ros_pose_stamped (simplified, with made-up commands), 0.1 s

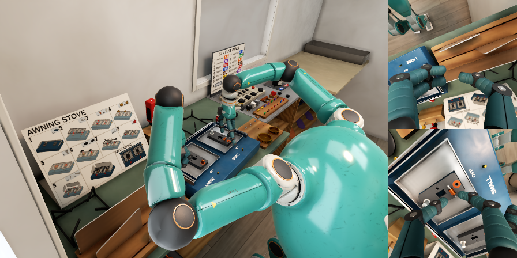R 468 -5 125, 1 0 -100, -95 30 -1, 62, tips 0 -17 145, 12 19 147, -12 104 128. L 331 391 224, 0 0 -100, 25 97 0, 20, tips 0 19 129, 12 -18 131, -12 -18 131. Base. Camera -137 725 752, 62 -56 -55, -64 -76 5
right_pose: {position: {x: 0.4681, y: -0.0051, z: 0.1249}, orientation: {x: -0.593, y: 0.805, z: -0.003, w: 0.002}}
right_gripper: {position: 0.0615}
right_thumb: {thumb_x: 0.0000, thumb_y: -0.0174, thumb_z: 0.1454}
right_index: {index_x: 0.0115, index_y: 0.0185, index_z: 0.1469}
right_middle: {middle_x: -0.0115, middle_y: 0.1041, middle_z: 0.1278}
left_pose: {position: {x: 0.3307, y: 0.3913, z: 0.2243}, orientation: {x: 0.127, y: 0.992, z: -0.001, w: 0.001}}
left_gripper: {position: 0.0204}
left_thumb: {thumb_x: 0.0000, thumb_y: 0.0192, thumb_z: 0.1293}
left_index: {index_x: 0.0115, index_y: -0.0184, index_z: 0.1307}
left_middle: {middle_x: -0.0115, middle_y: -0.0182, middle_z: 0.1308}
base: {forward: 0.0000, left: 0.0000, turn_left: 0.000}

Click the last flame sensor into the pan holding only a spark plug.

right_pose: {position: {x: 0.4680, y: -0.0052, z: 0.1299}, orientation: {x: -0.593, y: 0.805, z: -0.003, w: 0.002}}
right_gripper: {position: 0.0616}
right_thumb: {thumb_x: 0.0000, thumb_y: -0.0167, thumb_z: 0.1456}
right_index: {index_x: 0.0115, index_y: 0.0184, index_z: 0.1471}
right_middle: {middle_x: -0.0115, middle_y: 0.1046, middle_z: 0.1272}
left_pose: {position: {x: 0.3306, y: 0.3913, z: 0.2243}, orientation: {x: 0.127, y: 0.992, z: -0.001, w: 0.001}}
left_gripper: {position: 0.0205}
left_thumb: {thumb_x: 0.0000, thumb_y: 0.0190, thumb_z: 0.1294}
left_index: {index_x: 0.0115, index_y: -0.0185, index_z: 0.1306}
left_middle: {middle_x: -0.0115, middle_y: -0.0187, middle_z: 0.1312}
